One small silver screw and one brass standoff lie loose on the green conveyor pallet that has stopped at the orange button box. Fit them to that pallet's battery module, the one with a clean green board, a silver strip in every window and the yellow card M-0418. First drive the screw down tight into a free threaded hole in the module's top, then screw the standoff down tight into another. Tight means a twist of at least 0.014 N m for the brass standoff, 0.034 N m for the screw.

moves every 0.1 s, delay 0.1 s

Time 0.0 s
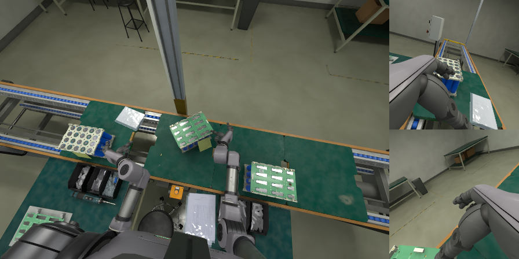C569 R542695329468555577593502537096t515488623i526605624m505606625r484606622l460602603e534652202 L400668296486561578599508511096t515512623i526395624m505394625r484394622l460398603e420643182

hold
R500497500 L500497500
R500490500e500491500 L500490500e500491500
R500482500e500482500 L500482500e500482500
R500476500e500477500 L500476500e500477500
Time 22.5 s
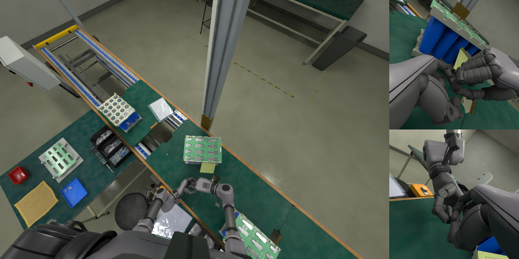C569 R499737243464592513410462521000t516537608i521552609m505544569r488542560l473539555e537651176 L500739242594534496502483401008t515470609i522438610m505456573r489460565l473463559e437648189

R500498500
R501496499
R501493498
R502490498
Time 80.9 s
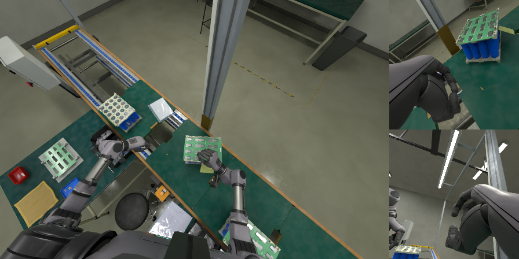C569 R500681284414524546496408540007t516531608i522562609m505543574r489540566l473538559e540653185 L417709298512599492420505441000t515462608i521450609m505456569r488459561l473461555e381634214

B495502487
B491503477
B488504468
B485505458
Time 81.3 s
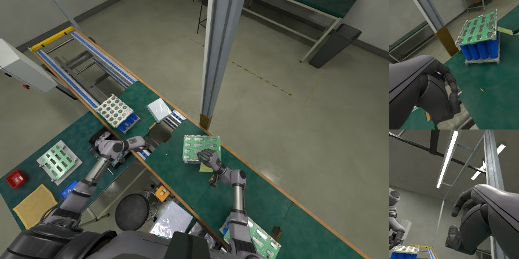C568 R504678284415524546496408540007t516531608i522562609m505543574r489540566l473538559e543650185 L421706298512599492420505441000t515462608i521450609m505456569r488459561l473461555e385631215

B482506450
B479508441
B477509436
B474510428
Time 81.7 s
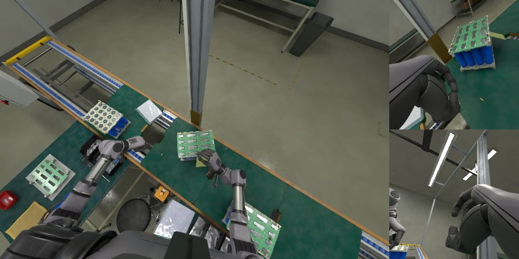C568 R502680282416524548497408540007t516531608i522562609m505543574r489540566l473538559e538651183 L418708299512599492418505443000t515462608i521450609m505456569r488459561l473461555e381633216

B473510423
B471511418
B471512416
B470512415
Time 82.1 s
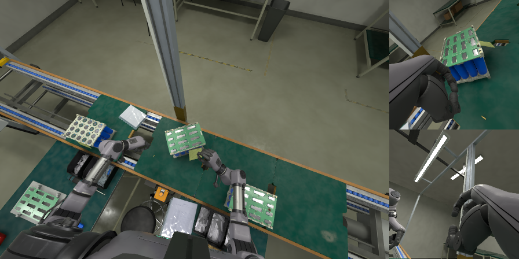C569 R507678280416524549497408540007t516531608i522562609m505543574r489540566l473538559e543650181 L424706297512599491418505443000t515462608i521450609m505456569r488459561l473461555e386631215

B470512415
B470512415
B470512415
B471511419
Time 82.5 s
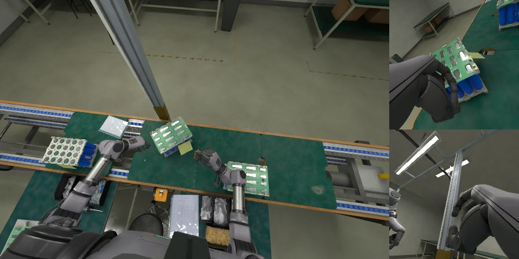C568 R505680276416524549497408540007t516531608i522562609m505543574r489540566l473538559e541652177 L422708293512599491418505443000t515462608i521450609m505456569r488459561l473461555e384633211

B473511423
B474510426
B476509433
B478508440
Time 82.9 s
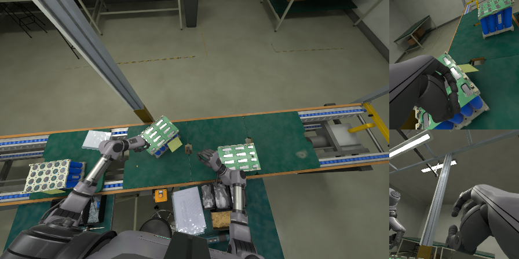C569 R507682282415524547496408540007t516531608i522562609m505543574r489540566l473538559e545654183 L423710296512599492419505441000t515462608i521450609m505456569r488459561l473461555e387635213

B481507448
B485506456
B488505465
B490503473
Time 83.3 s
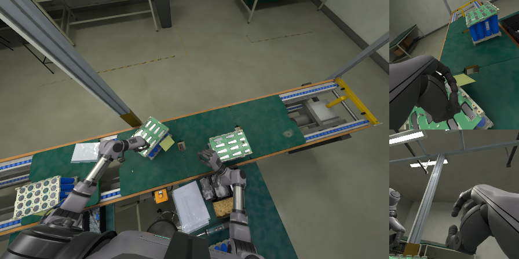C570 R506678277415524547496408540007t516531608i522562609m505543574r489540566l473538559e544650179 L422706292512599492419505441000t515462608i521450609m505456569r488459561l473461555e386631209

B494502483
hold
R500500501
hold
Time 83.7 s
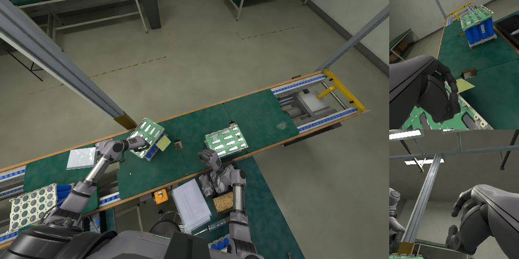C569 R503681280415524546496408540007t516531608i522562609m505543574r489540566l473538559e542652182 L419708295512599492420505441000t515462608i521450609m505456569r488459561l473461555e383633211

Lt500498500
hold
hold
L499507499499500501500
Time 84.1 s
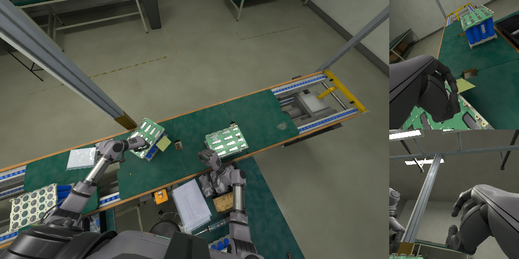C569 R503681280415524546496408540007t516531608i522562609m505543574r489540566l473538559e542652182 L419708295512599492420505441000t515462608i521450609m505456569r488459561l473461555e383633211

L498513499498500502500
L497517499497500503500
L497516499498500503500
L498510499499500502500
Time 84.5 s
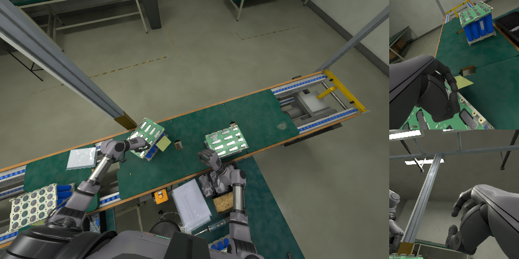C569 R503681280415524546496408540007t516531608i522562609m505543574r489540566l473538559e542652182 L418712294510599489420502440000t515462608i521449610m505456569r488459561l473461555e387636212

hold
L500500500
hold
hold
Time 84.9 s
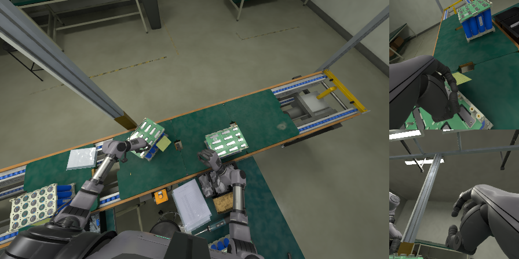C569 R503681280415524546496408540007t516531608i522562609m505543574r489540566l473538559e542652182 L418715294508599489420500440000t515462608i521449610m505456569r488459561l473461555e389637212

hold
L500501500
L500502500
hold
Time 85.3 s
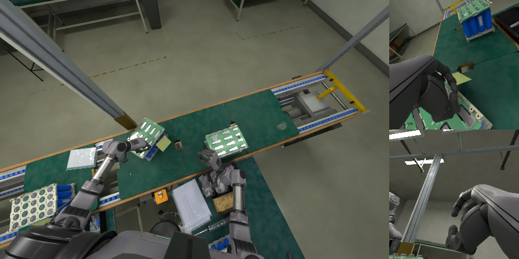C569 R503681280415524546496408540007t516531608i522562609m505543574r489540566l473538559e542652182 L418715294508599489420500440000t515462608i521449610m505456569r488459561l473461555e389637212

L499501501
L499502500
hold
L500502499
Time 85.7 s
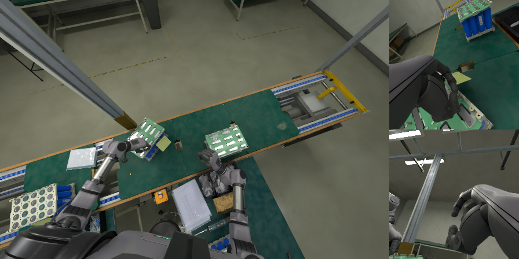C569 R503681280415524546496408540007t516531608i522562609m505543574r489540566l473538559e542652182 L418716294508599489420500440000t515462608i521449609m505456569r488459561l473461555e389638213

L500501500
hold
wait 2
L500501500
hold
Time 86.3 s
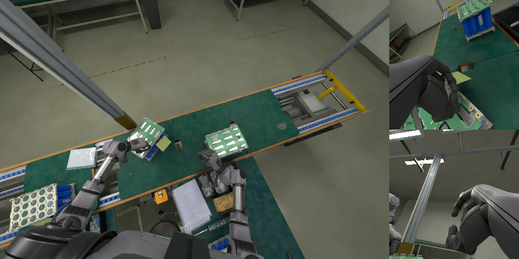C569 R503681280415524546496408540007t516531608i522562609m505543574r489540566l473538559e542652182 L418716294508599489420500440000t515462608i521449609m505456569r488459561l473461555e389638213

L500501500
L500501500
hold
hold
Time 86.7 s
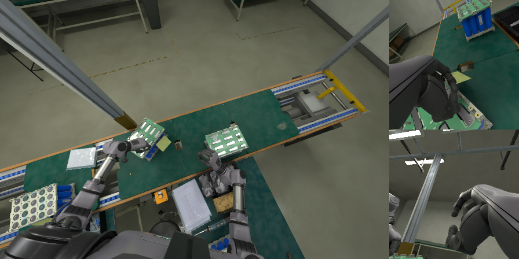C569 R503681280415524546496408540007t516531608i522562609m505543574r489540566l473538559e542652182 L418717294508599489420500440000t515462608i521449609m505456569r488459561l473461555e390638213

hold
hold
L500501500
hold
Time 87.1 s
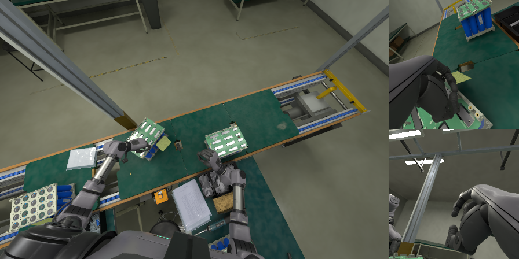C569 R503681280415524546496408540007t516531608i522562609m505543574r489540566l473538559e542652182 L418717294508599489420500440000t515462608i521449610m505456569r488459561l473461555e390638213

L500502501
hold
L500501500
L499501500
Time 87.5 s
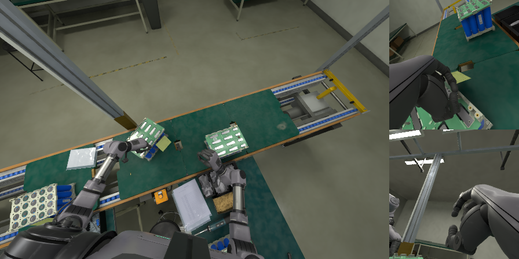C569 R503681280415524546496408540007t516531608i522562609m505543574r489540566l473538559e542652182 L418717294508599489420500440000t515462608i521449610m505456569r488459561l473461555e390638213

hold
hold
hold
hold
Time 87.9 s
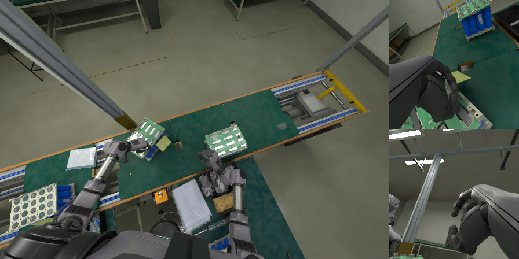C569 R503681280415524546496408540007t516531608i522562609m505543574r489540566l473538559e542652182 L418718294508599489420500440000t515462608i521448610m505456569r488459561l473461555e390638213

hold
L500501500
hold
L499501501
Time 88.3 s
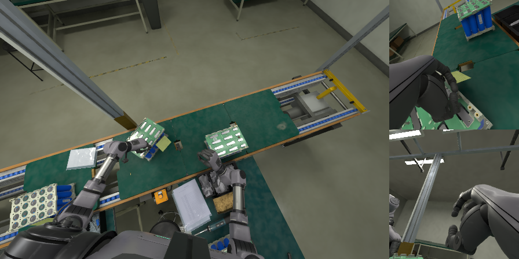C569 R503681280415524546496408540007t516531608i522562609m505543574r489540566l473538559e542652182 L418718294508599489420500440000t515462608i521448610m505456569r488459561l473461555e390638213

hold
hold
hold
Lt500499499i500502499
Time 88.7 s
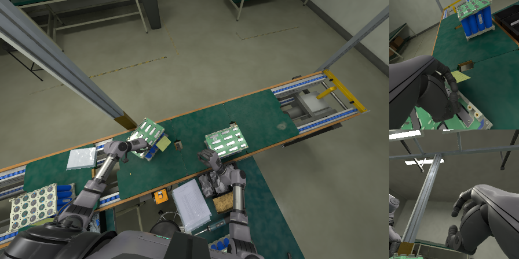C569 R503681280415524546496408540007t516531608i522562609m505543574r489540566l473538559e542652182 L418718294508599489420500440000t515462608i521448610m505456569r488459561l473461555e390639213

Lt499500500i500501500
Lt500501500i500499500
Lt500501500
Lt500502500i500498500
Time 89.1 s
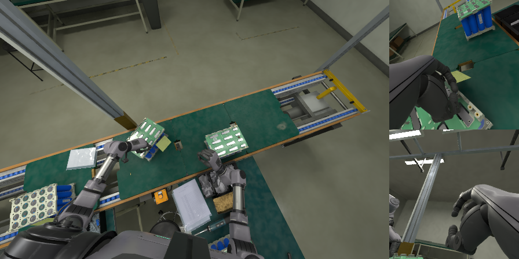C569 R503681280415524546496408540007t516531608i522562609m505543574r489540566l473538559e542652182 L417718294508599489420500440000t515463608i521448610m505456569r488459561l473461555e391639213

Lt500502500i500498500
Lt501505500i501493500m500500502r500500502l500500501
Lt501504500m500500503r500501503l500501503
Lt501502500m500500504r500501504
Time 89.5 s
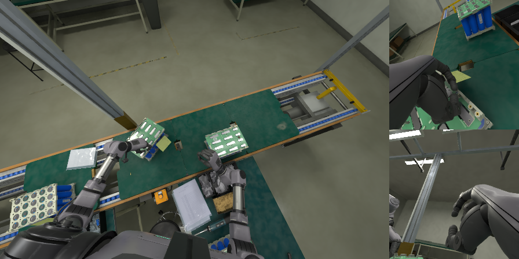C569 R503681280415524546496408540007t516531608i522562609m505543574r489540566l473538559e542652182 L417718294508599489420500440001t515466608i522443610m505456570r489459562l473461556e390639213

Lm500500503r500501503l500501503
Lt500499500m500500502
Lr500500501
L501500499503500503500m500500501
L501500498509499507500
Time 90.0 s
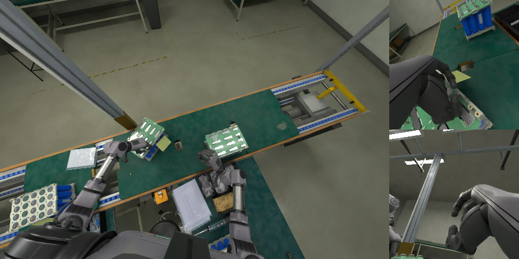C569 R503681280415524546496408540007t516531608i522562609m505543574r489540566l473538559e542652182 L417718294508599489420500440003t516467608i522440610m505456573r489460565l473462559e390639213

L501500498511491507500
L499500499506477505500
L499500500502464502500
L499500499501454500500
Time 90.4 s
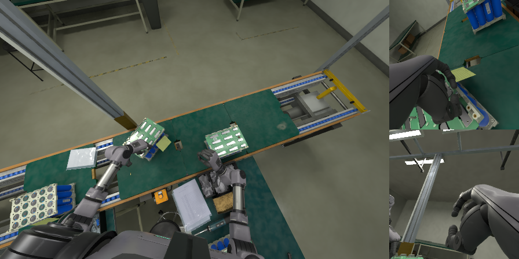C569 R503681280415524546496408540007t516531608i522562609m505543574r489540566l473538559e542652182 L417718294500600499429500429003t516466608i522440610m505456574r489460566l473462559e393639204

L499500498501452500500
L500500499501456500500
L500500500501468501500
L500500500500484501500
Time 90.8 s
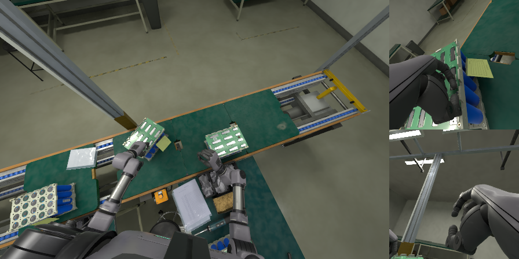C569 R503681280415524546496408540007t516531608i522562609m505543574r489540566l473538559e542652182 L417718294501600500484500401003t516466608i522440610m505456574r489460566l473462559e407644194

hold
hold
hold
L500501499500486500500
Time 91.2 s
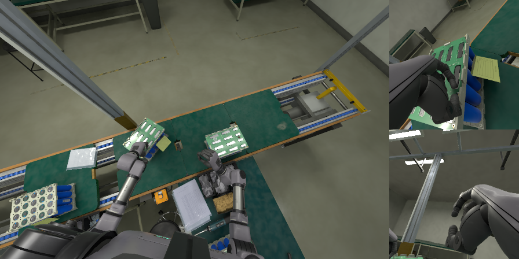C569 R503681280415524546496408540007t516531608i522562609m505543574r489540566l473538559e542652182 L417718294500600500498500400003t516466608i522440610m505456574r489460566l473462559e411645192

L500501499500470500500
L501501498500458500500
L500500499500452500500
L500500500500448501500
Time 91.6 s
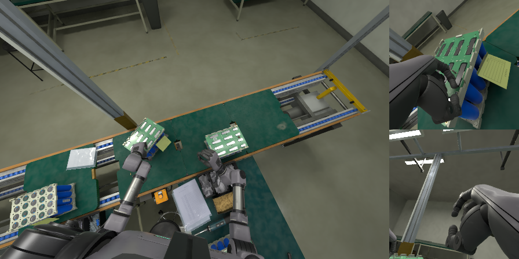C569 R503681280415524546496408540007t516531608i522562609m505543574r489540566l473538559e542652182 L417718293500600500532500405003t516466608i522440610m505456574r489460566l473462559e420648192

L501500499500447501500
L501500499500447501500
L500500499500447501500
L501500500500447501500
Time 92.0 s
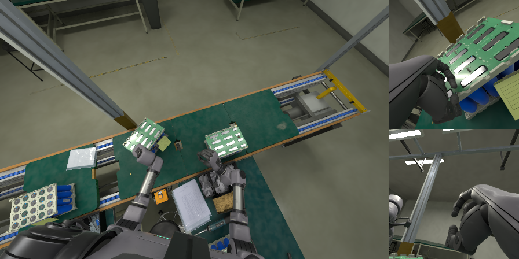C569 R503681280415524546496408540007t516531608i522562609m505543574r489540566l473538559e542652182 L417718293501600500587500451003t516466608i522440610m505456574r489460566l473462559e434651200

L502499500499448500500
L502499499499447500500
L502499500499448500500
L501500500499454500500
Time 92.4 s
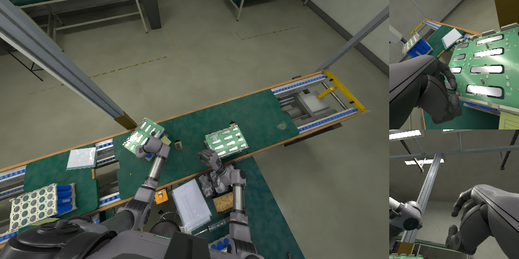C569 R503681280415524546496408540007t516531608i522562609m505543574r489540566l473538559e542652182 L417718293500600501597499523003t516466608i522440610m505456574r489460566l473462559e440653218

L500500500499462500500
L500500500499478500500
L501499500499491500500
hold
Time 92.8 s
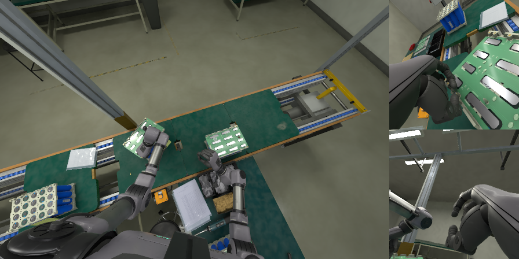C569 R503681280415524546496408540007t516531608i522562609m505543574r489540566l473538559e542652182 L418718293500600501573500568003t516466608i522440610m505456574r489460566l473462559e439651231

L500500500
Lt500499500i500502500
Lt500495500i500506500
hold
Lt500496500i500506499
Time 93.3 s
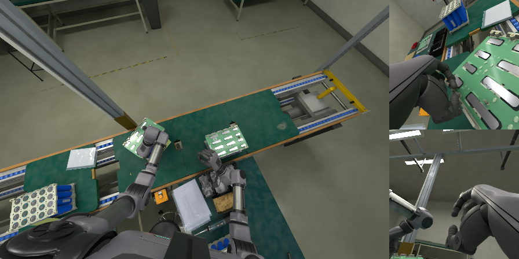C569 R503681280415524546496408540007t516531608i522562609m505543574r489540566l473538559e542652182 L418718292500600500572500569001t516465608i522442610m505456574r489460566l473462559e439651231

Lt500497500i500505499
Lt500501499i500501499
Lt501498498i500503498m500500499r500500499l500500499
Lt501496497i500505497m500500497r500500497l500500497
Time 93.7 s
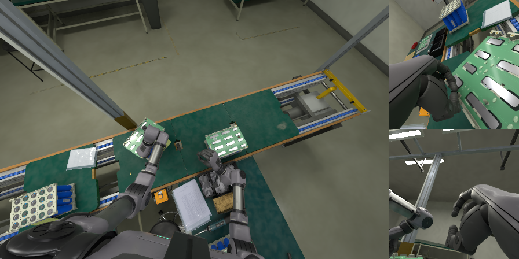C569 R503681280415524546496408540007t516531608i522562609m505543574r489540566l473538559e542652182 L418718292500600500572500569000t515462609i521447610m505456574r489460566l473462559e439651231

Lt501494497i500505496
Li500506496m500500497r500500497
Lm500500497r500500497l500500498
Lm500500497l500500498
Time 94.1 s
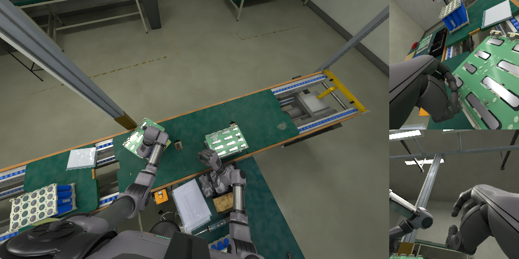C569 R503681280415524546496408540007t516531608i522562609m505543574r489540566l473538559e542652182 L418718292500600500572500569000t515462608i521448609m505456571r489460563l473462557e439651231

L500500500500502500500m500500497r500500497l500500498
L499500500500515500500m500500497r500499497l500499498
L499500500500530500500
L498500500500543500500m500500497r500499498l500499498
